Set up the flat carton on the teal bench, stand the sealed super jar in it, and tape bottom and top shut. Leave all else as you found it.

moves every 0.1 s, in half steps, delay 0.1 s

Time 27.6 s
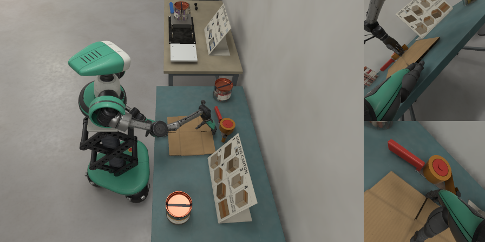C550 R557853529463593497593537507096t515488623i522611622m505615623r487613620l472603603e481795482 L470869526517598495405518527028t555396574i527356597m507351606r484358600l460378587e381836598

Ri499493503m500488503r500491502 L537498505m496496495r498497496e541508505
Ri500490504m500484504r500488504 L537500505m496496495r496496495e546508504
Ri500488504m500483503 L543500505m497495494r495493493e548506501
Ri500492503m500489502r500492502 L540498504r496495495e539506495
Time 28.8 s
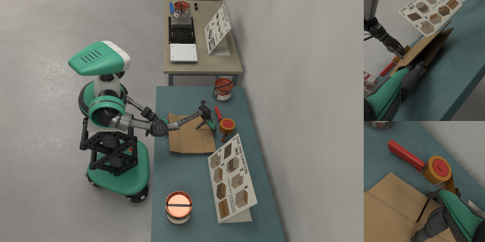C550 R557853529463593497592537508096t515488623i521607624m504604626r488603623l472604603e481795482 L492868528520598495406520526032t555396574i528355594m503343598r481353595l460378587e404837601

Rm500497500r500503499 Lm500503504r500502501l500499499
Li498502503m500504505r500502502
Rm500497501 Lm500505506r500502502l499498497
Li498503504r500501501l499499498
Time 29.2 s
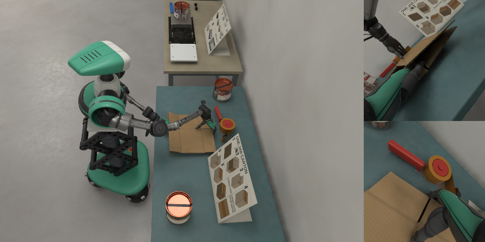C550 R557853529463593497592537508096t515488623i521605624m504605625r488606622l472604602e481795482 L493868528520598494406521527032t555396574i527355595m504344598r482354595l461378586e405837602

R498498499m500498501 Li498503504m500506507r500502502l499498497
R511478500i501494502 Li498503504m500506507l500499498
R516448503i501493502 Lm500506507r500502502l500499498
R512414503i500494501m500501500 Lm500506507
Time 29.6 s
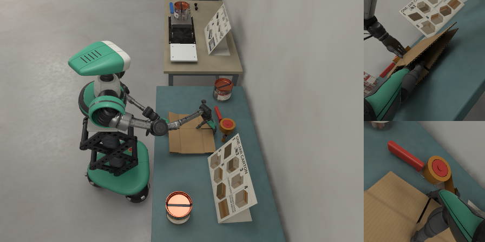C550 R559850529461592497592539507096t515488623i521601625m504603626r488606622l472604603e483791484 L493868528520598495406520526029t555396574i526358598m504346601r482354596l460378587e405837602

R503402493502496501500m500503499e514464478 Li501499499r500502503
R497414472504492500500i499497501e509476454 Li501498498l499498497
R489442443507484499500i500502500 Lr500502503
R482470414512476497500i500507499m500501500 Li501499499m500504504r500502502
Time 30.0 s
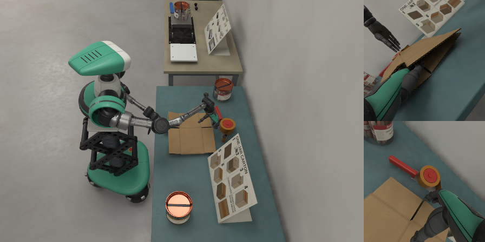C550 R559831526462593497592538512096t515488623i521597626m504606625r488606622l472604603e484787475 L493869528518598495405519526029t555396574i526357597m504347603r482355597l461378587e406837601

R475490396517470496500i500508498 Li501498498l499498496
R473494391519468497500 Lm500503503l499498496
R475494391517466496500 Lr500502503l498498495
R475494391517466496500 Ll498497494
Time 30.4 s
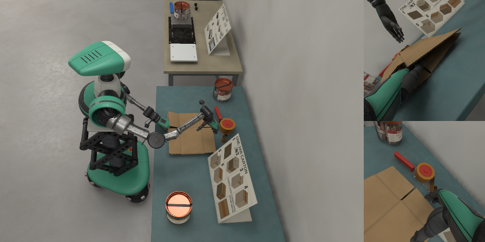C550 R554828504466594500588532536096t515488623i521605624m504607625r488606622l472604603e476793453 L493869528518598495405519526030t555396574i527356596m505347603r482355597l461378586e406837601

R475494391517468496500 Ll498497493
R474494393517468496500 Lm500503503l500497496
R474498404518468494500 Ll501500499
R471502420520468493500 Ll501502503
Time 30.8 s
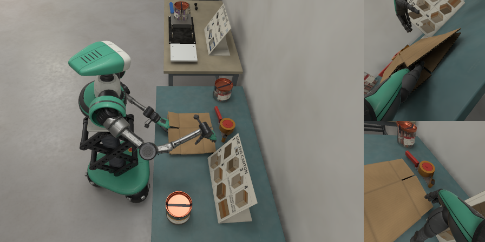C550 R548827479470595505575521563096t515488623i521606624m504607625r488606622l472604603e467794439 L493869528518598495405519526030t555396574i527356596m505347602r482354597l459374581e406837601

R468512447524468489500t500501500i500499500m500499500l499500500 Ll501503504
R463520474529468482500
R461526494531470478500t500504501i500498501m500497500r500499500 Lm499502503
R461530505534470477500t500501500i500500501m500499500l500501500e451528477
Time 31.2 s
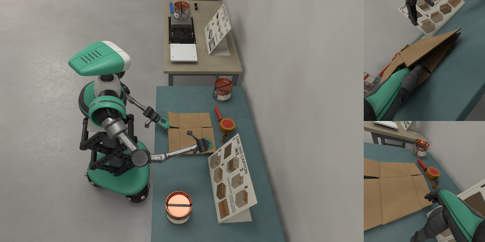C550 R542830473478596516561501579096t515489623i521604624m504606625r488606622l472602603e457798431 L493869528518598495405519526030t555396574i527356596m505347602r482354597l460377585e406837601

R460534511534470476500m500498500r500498500
R460534513534468476500t500499500i500499500 L500500500m499501501
R459536515534468477500t500500501r500498500l500499500
R460536513534468477500m500499500
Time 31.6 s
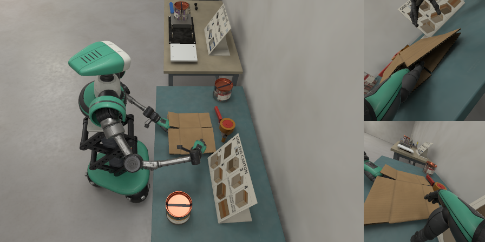C550 R532838476491592539536466587096t515490624i521600626m504603625r488604622l472603603e449805430 L493869528518598495405519526030t555396574i527356596m504346602r482354597l460377585e406838601

R460536513534468477500t500502501i500502500m500499500l500499501
R460536513534468477500m500499500 Lm500502502
R461536514534468477500i500504499r500499500l500499501
R461536514534468476500t500506501i500499500m500497500
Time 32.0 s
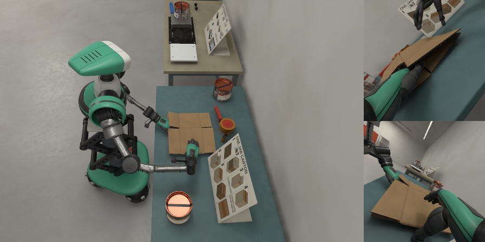C550 R525844479495582557512444582096t515492624i521601626m504603625r488603622l472602604e447813435 L493869528518598495405519526030t555396574i527356596m504347602r482354597l460377585e406838601

R471528512528476481500t500501500i500499500m500499500
R487514505m500499500 Lr499503503
R497502501503496499500 Lm499502502
Lr499504503
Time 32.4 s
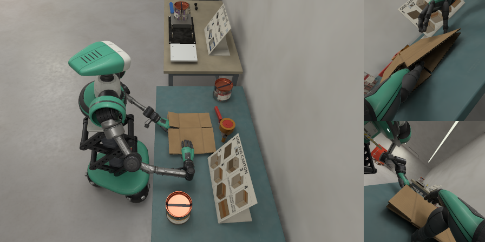C550 R520848481495572569494431572093t515493624i521601625m504601625r488602622l472601604e448815439 L493869528518598495405519526030t555396574i527356596m504347602r482355597l460377585e406838601

Lr500504504
R501502509 L500502500
R499504523497500501500 L500504500r500503504
R496504535 Lr500505505
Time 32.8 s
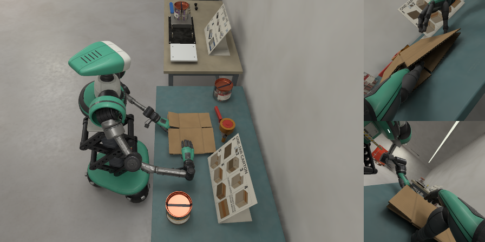C550 R520849483494572569494431572093t515493624i521601625m504601625r488602622l472601604e448816439 L493869528518598495405519526030t555396574i527356596m504347602r482355596l460377585e406838601

R496502540 Lm500502502r500505505
R496504540
R497504538 Lr500504505
R497488533503500499500
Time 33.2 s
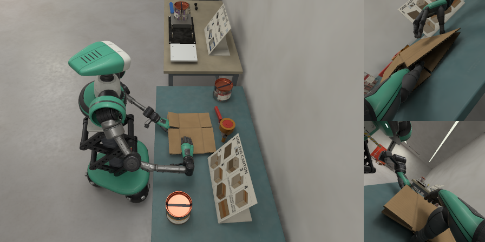C550 R519849490494573568494432573096t514487622i521601625m504601625r488602622l472601604e446818441 L493869528518598495405519526030t555396574i527356596m504347602r482355597l460377585e405837602

R496466524509500499500t501509503 Lm500502502
R498446514514500502500t501511503i500499500m500499500r500495500l500496502e494496493 Lr501504505
R499446508514500502500t500513503i500496501m500498500r500493500l500495502 L503500499
R499450513511500500500t500519503i500492501m500495500 L505500498m502503503
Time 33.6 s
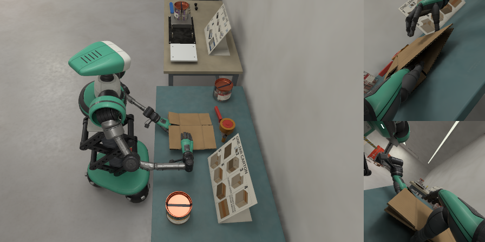C550 R519841494494570572494428569094t515491624i521600625m504601625r488599622l472599605e445818440 L493869528518598495405519526030t555396574i527356596m503347602r481357599l460377585e405837601

R498454519t501529502i500487502m500493500 L507500499m502503504r502502503
R499458523500500500500i500489502 L508500501i500501501r502502502
R496462529496500500500t501526500i500490502m500495501 L509504504501504503500i501500500r502500499
R496464535487500499500t501512500i500497500m500499500 L510506507501508503500i501501500m502501501r501500499
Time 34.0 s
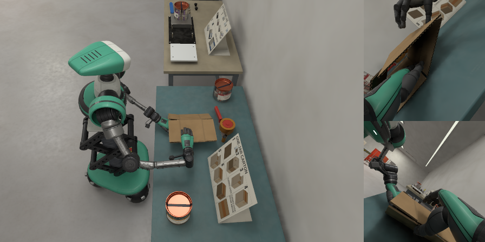C550 R519831499494569572494427568060t514515627i521586628m504593625r488595622l472596606e445817439 L495869529518598494405519526029t555396574i526357597m504349604r483359602l460377585e407837601

R495468541477500499500t502515499i500496500m500498500 L510508513503514503500i501500499m501500500r501499498
R496472546473500497500t502505500i500501500m500501500 L511508515503520503500m501500499r499497497
R496476544477500497500t502511499i500498500m500499500 L508508517503520503500t500500501i502499498m500499499
R497478542487500499500t502504500i500502500m500501500 L504506517503520503500
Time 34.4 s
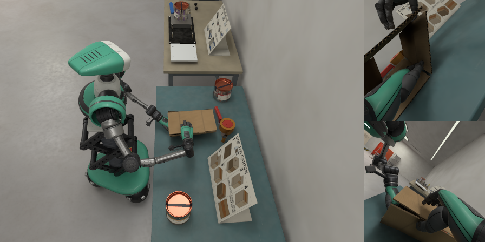C550 R518827507495579561493439579055t514518627i521584628m504592626r488595622l472596606e447815438 L497869531518598493409519536028t554395574i525357598m506349604r483356599l460377585e410836607

R498480540t502511499i500498500m500499500 L504504515503520503500t501501501i503499498m499499499
R495484541498502499500t501504500i500502500m500501500 L505504513501518503500i504500498m499499499
R495490543494502499500t502511499i500498500m500499500 L504504510501514503500t502501501i505499497
R494496550483500499500t501503500i500502500m500501500 L501502507503510503500t501500500i505498496
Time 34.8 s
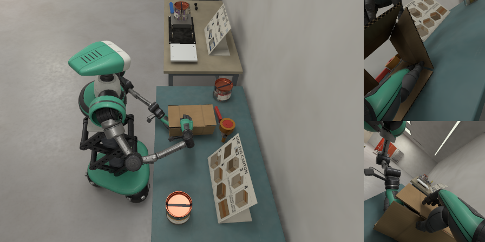C550 R517823515496582556494443582054t514519627i521584628m504592625r488595622l472596606e449815440 L498870534517598491414519547029t555396575i525357598m505347602r482355598l460377585e412833614

R495500559467500497500t502510499i500498500m500499500 Li505498495
R495504563460500496500t500483498i500505498m500490500r500486500l500492503e546474513 L500502500501504503500t502501500i505497494
R496508561468500497500i500510498m500498500r500496500l500496502e542480520 L498502499i505496492
R496512546481500498500t500491499i500502499m500492500r500497500l501497502 L500500500t502501500i506496491
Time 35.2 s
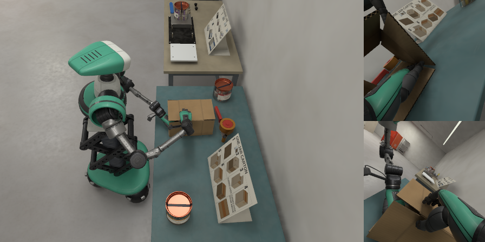C550 R516823527497593537492463593058t515515626i520587627m504589625r488588622l472592608e458810443 L498870536515598490415518549030t555396575i526356597m505346601r482355598l460377585e413833615

R498514521t501513498i500488499m500489500r500497500l501495501 Li506495491
Rt501517498i500485499r500492500l501491501 Li504495490
Rt501514498i500488499m500490500l500493500 Lt501500499i503497494m499501502
Rt500505499i501494499m500487500r500488500l499489499 Lm499502502
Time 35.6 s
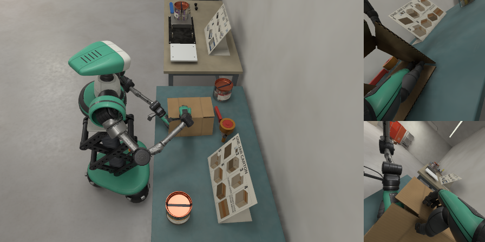C550 R516823531498594533492467594052t515517625i520583626m504585625r488583622l473584610e460810445 L498870536515599491415517549032t556396575i528354592m505345600r482355598l460377585e413833615

R499514502t500504499 L487490510i503498497m499502502
R499514508 L465478535500500500500t500499499i503498498m499500500
R498516514t500504499i500498500m500489499r500499500l500499500 L449474554497502501500i501500501m500501501
R498516519493500501500t500501500i499500500m501493499r499503500l500504500 L441476555491510507500t499500500i497503506m500501500
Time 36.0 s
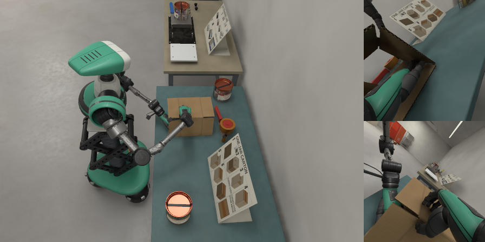C550 R516823533498594534492466594050t515516624i521579625m503583626r488573622l472575609e460810446 L493867541515598491415517549032t556396574i531352589m504346601r482355598l460377585e407831622

R498518525491500501500t500497500i500503500m501498499r499508500l500508500 L440478553486520512500i496504507m500501501
R497522533488500502500t500496500m501499499r500509499l500508500 L438480549481524514500i497503506m500499499
R497524538487500501500t500495500i500505500m501501499r500508499l501505500 L437478551479524519500
R497524538487500499500r500504500l500504500 L439472557477522527500
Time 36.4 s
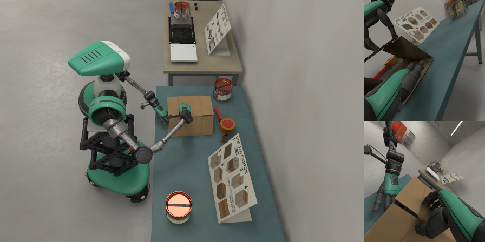C550 R515825539498596529492471595056t515513624i521582625m504585625r487581622l472583609e463811450 L479863551505598478421517559030t555396574i527356596m504347602r482355598l460377585e401817642

R497524538489500500500t500496500i500505500m501500500r500503500l501502500 L442466560475520537500
R497524538489500500500t500498500l500503500 L444460565472516545500
R496520529490500498500i500501500m500500501 L447456569473512547500
R496512514i500499500 L449456569474512550500
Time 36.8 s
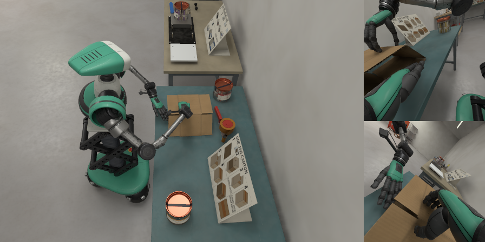C550 R515829547498598521492478597062t515509624i521587625m505585625r487585621l473587609e466811456 L466855564476589463426508567030t555396574i527356597m504346602r482355598l460377585e400796657

R499504502 L460464553479510539500
L481480524487506520500
hold
hold
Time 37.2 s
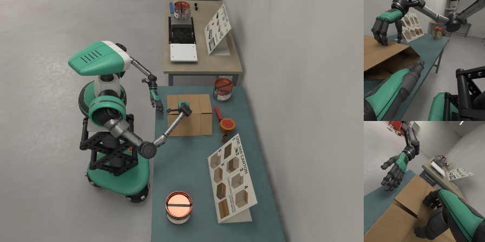C550 R514830548499598520492480598062t515509624i521586625m504586625r487585621l473588609e466811456 L458849572455577454429500570030t555396574i527356597m504346602r482355598l460377585e398790659

hold
R502488470508500501500t500503500i500498500r500498500l500498500 L497494532486496513500
R504474439516500503500t501509500i500495500m500498500r500496500l500495500 L497488562471490527500
R506472424523500503500t501519499i500490500m500494500r500496500 L499484574462488532500
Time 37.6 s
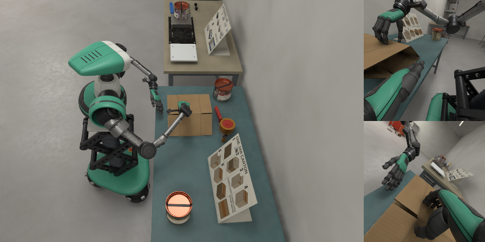C550 R515828544498597524492476597061t515510624i521584625m504587625r487584621l473586609e463811451 L458847576451570448427500569030t555396574i527356597m504346602r482355598l460377585e397787660

R507478423527500503500t501521497i500489499m500492499r500495500l500496500 L497484573462488532500
R507486423529500504500t502525494i500484498m500488498 L501484570462488532500
R506492424535500504500t501513497i500490499m500494499r500495500l500496500 L507486564464486533500
R507494427554498506500t500501500i500497500m500498500r500498500l500498500 L522488546472484534500
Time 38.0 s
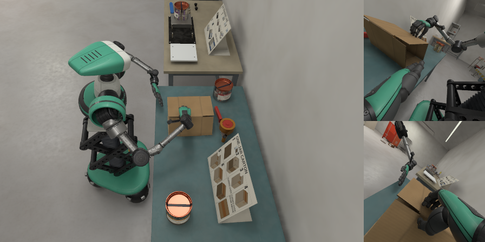C550 R516823529497590544493456589024t517535621i521572624m504577624r487579621l473581609e454813442 L458843590445541428421501561030t555396574i527356597m504346602r482355598l460377585e395788660

R506494429567500507500t499487503i500503501m500501501 L538492527482480538500
R508488431549500503500t498476504i500512501m500506501r500506500l500505500 L560496506492476540500
R506484435519500502500t499485503i500504501m500500501r500499500l500499500 L576498491498474540500
R505480437t499487501i500507500m500504500r500503500l500503500 L582498481502474542500
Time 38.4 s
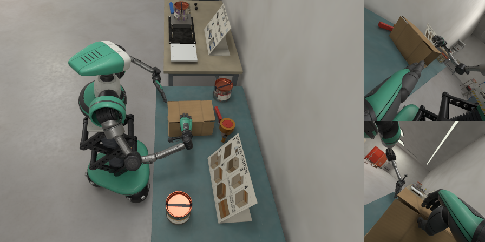C550 R517820515494568573494426567043t515520624i521577625m504579625r487580622l473582609e446818441 L468840594450517415414484548030t555396574i527356597m504346602r482355598l460377585e398795657

R505480437t500496500i500501500m500500501r500499500l500500499 L585498480503474543500
R505478437t500492500i500507500m500507500r500507500l500506500 L586498478504472541500e539514491
R505480441t500489500i500511500m500511500r500511500l500510499 L586498478504472541500
R502488464t500487500i500513500m500512500r500513500l500512498 L585498480504472541500
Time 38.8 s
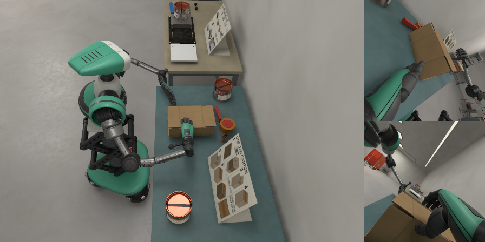C550 R518815500494568574495426567061t515509625i521585626m504585626r487585622l472588609e446815437 L489840589465504406417453529030t555396574i527356597m504346602r482355598l460377585e407799655

Rm500508500l500507498 L583498479502472540500
L583498479502472540500
L584500477504472541500l498499498
L586500478503472543500r499499499l497498497
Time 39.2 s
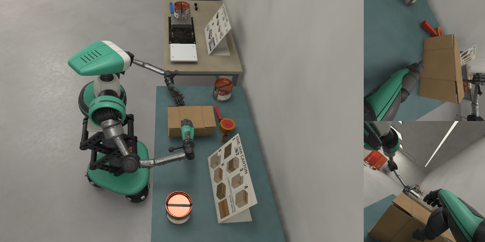C550 R518815499494568573495426567078t515500624i521593625m504593626r487594622l472595607e446814437 L508838584485499401430429512030t555396574i527356597m504346602r485358600l462379588e417801651

L586502478503472543500r497497497
L584504477503472543500r496496496l497497497
L578506479502474540500r495493492l498497497e564486477
L549508486502482527500r494492490l500499500e543490486
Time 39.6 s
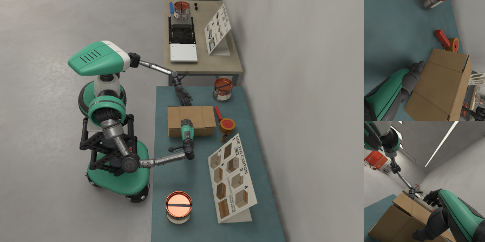C550 R518815499494568573495426567078t515500624i521593625m504593626r487594622l472595607e446814437 L524837579503499400450413500028t555396574i527356597m506350605r485361604l459376584e431799647

Lr495491489l501501501
Lm498495495
Lm498494494r496490489
Lm497494493r496489488
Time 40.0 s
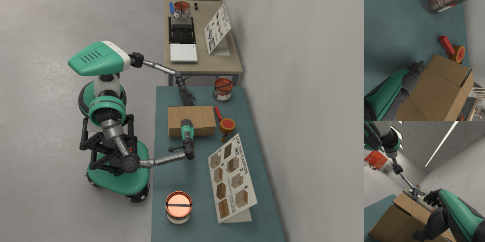C550 R518815499494568573495426567078t515500624i521593625m504593626r487594622l472595607e446815436 L529837578509500400457410496028t555396574i527356597m506351607r483361603l460377585e433798646

Lm497495494r496489487
R506502501 L498516504m497494492r496489486
Lm497493491r496487483
R506502501 Lr497488483
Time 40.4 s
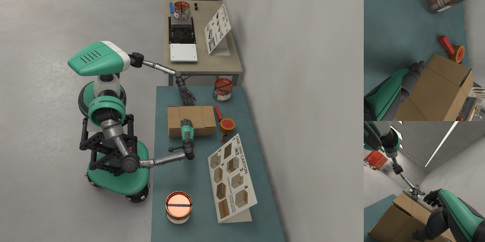C550 R518815499494568573495426567078t515500624i521593625m504593626r487594622l472595607e446814437 L529836578509500400457410496028t555396574i527356597m505350606r482360604l460377585e433798646

Lm497493490r497487483
Lm497493490r497488482
Lm497493490r497488482
Lt504502501i500501501m500498498r500496495
Lt524521510i498504504m499500500r501497496
Lt529553526i496507506m499511506r502504502l502500500
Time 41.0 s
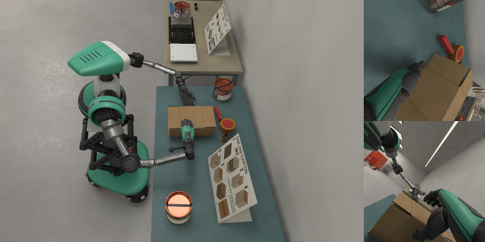C550 R519815499494568573495426567078t515500624i521593625m504593626r487594622l472595607e446815437 L529836578509500400457410496029t558397574i527357598m506350606r483360604l460377585e433799646

L499514502499502502500t509586538i495509506m498516503r503504499l505499500
Lt466602532i496507505m498516500r503507500l508499500
Lt435589510i498506504m500508496r502502496l508499500
Lt444555494m500503497r501498496l504499498
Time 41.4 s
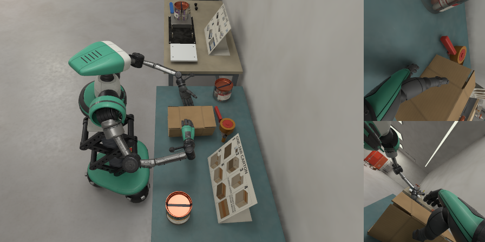C550 R519815499494568573495426567078t515500624i521593625m504593626r487594622l472595607e446815437 L529838578508500400458409496096t561496618i521367605m504368610r487369607l466376585e433799646

Lt468527488i500503501r500500498l502499498
L497500501
Lt498504496r500502500
R500500500502500501500 Lt499500499i500501501m500501501r500502502l501502502
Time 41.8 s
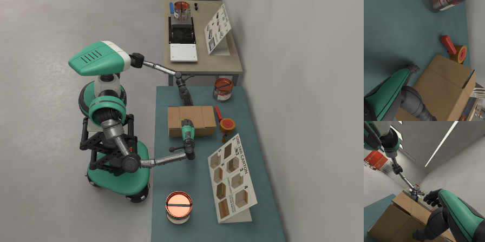C550 R519815499494568573495426567078t515500624i521593625m504593626r487594622l472595607e446814437 L529838578508500400458409497096t516536608i521371607m504370608r487369605l470377586e433799646

R503506497502506516500e496496494 L499506491t499494505i500506506m500507506r500508506l502507507
R509514493500514537500 L498516480t499488509i500512510m500512510r500512510l502511510
R515520491500520550500 L498516480t499488509i500512510m500512510r500513510l501512510
R515522491501520553500 Lt500491506i500513509m500512509r500512508l500511508
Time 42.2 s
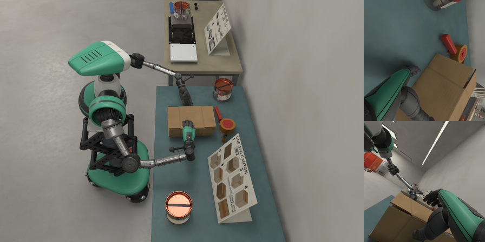C550 R520817498487566574512427567078t515500624i521593625m504593626r487594622l472595607e445814436 L529840576508500400458409497096t515528613i521379614m504378616r487378612l473389597e433800645

R515522491500520552500 Lt500495503i500513508m500513508r500513508l500510506
R515522491500520552500 Lt500496502i500514507m500514506r500512505l500509505
R515522491500522552500 Lt500496502i500514504m500514503r500512503
R515522491500522550500e491492485 Lt500494503i500512502m500512500r500511501
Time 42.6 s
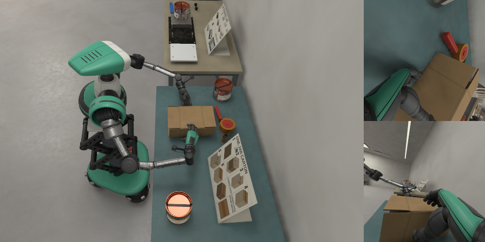C550 R523822496474557578549439562078t515500624i521593625m504593626r487594622l472595607e444814434 L529841575508500400458409497096t515520619i521395624m504394625r487394621l472401605e433800645

R514520493500520550500 Lt500492504i500506500m500504500r500506500
R513522495500520552500 Lt500491504i500502500m500503500r500504500
R512522497500522552500 Lt500490503
R512522498500522552500m500501500l500501500 Lt500490502
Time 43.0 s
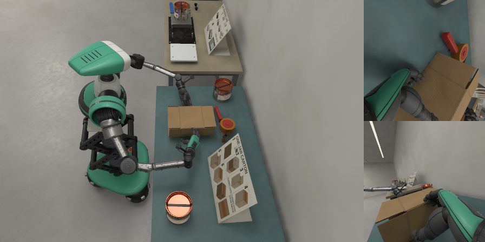C550 R526827495465544583580468550078t515500624i521593625m504593626r487594622l472595607e442812432 L529841575508500400458409497091t515509624i521404625m504403625r487403622l472403606e433800645

R511520500500520552500 Lt500499501i500502500m500502500
R511520500500520550500r500501500 Lt500495502i500504501m500503500
R509520504500520550500 Lt500497500i500499500m499500500
R508520506501522553500t500499500i500501500m500501500r500501500e499480482 Lt500493501i500502500m500501500
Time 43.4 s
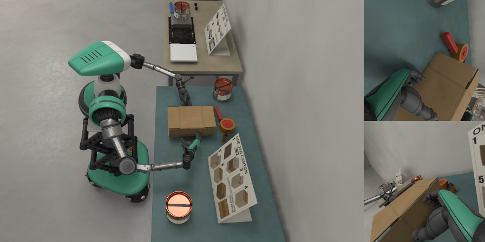C550 R528830495464531588592497539079t515500624i521593625m504594626r487594622l473594607e441810429 L529841575508500400458409497084t515505625i521406626m504405625r487403622l472403606e433800645

R508518506500522552500e501478483 Lt500487501i500506500m500503500
R508518508500520552500i500501500r500501500l500502499e502482486 Lt500480501i500511501m500506500
R507518509500520552500e505484489 Lt500504499i500496500m500498500
R507518509500520552500i500501500m500501500r500501500e507484490 Lt500511498
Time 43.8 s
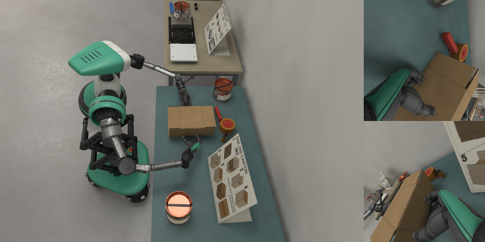C550 R530834497468517593591534525081t515499624i521594625m504594626r487595622l473594607e442806426 L529841575508500400458409497062t515488627i521413626m504409625r487403622l472403606e433801645

R507516509500522552500e508482492 L500498500i500492499
R507518509500522552500t500499500r500501500l499503499e509484493
R506516511501520553500e512484497
R506518511501520553500i500501500m500501500l499503499
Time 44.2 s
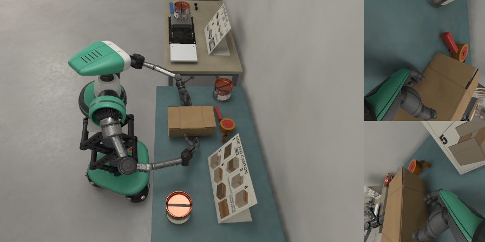C550 R532838500479505598570570511082t515498624i521595625m504595626r487596622l473596607e444803425 L529841575508500400458409497083t515502625i521404626m504404625r487403622l472403606e433801645

R507516509500520552500
R504516510500520552500
R503510519500514537500 L500500489
R500504530500506515500 L501500472
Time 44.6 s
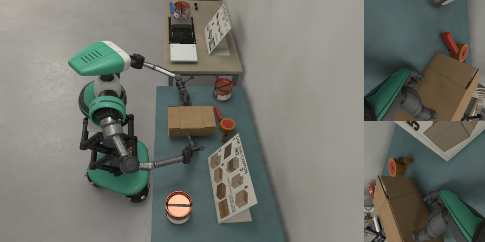C550 R534841502491500600545589504083t515498624i521596625m504596626r487596622l472597606e447801426 L529841575508500400458409497083t515502625i521404626m504404625r487403622l472403606e434801645

R497500532 L501498468
R497500527 L501498472
R497498523 L502498479
R498498521 L501500478
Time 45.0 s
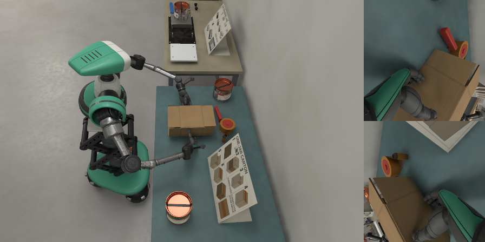C550 R533841508492499600542591504084t515497624i521596625m504596626r487596622l472597606e448802427 L529841569508500400458409497083t515502625i521404626m504404625r487403622l472403606e435801643

R498500519 L501500478
R498500519t501501500 L501500478
R498500514 L501500483
R498498514t501502501
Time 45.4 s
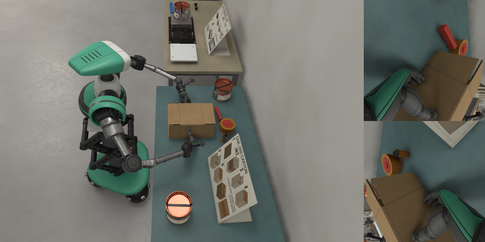C550 R534841511493500600542590503084t515497624i521596625m504596625r487596622l472597606e449802428 L530841567509501400458409495083t515502624i521404626m504405624r487403622l472403606e436801642

hold
Lm500498502
Rt500503500 L498496484m500497502
R494486513502500505500 L498484484498502506500t500499500
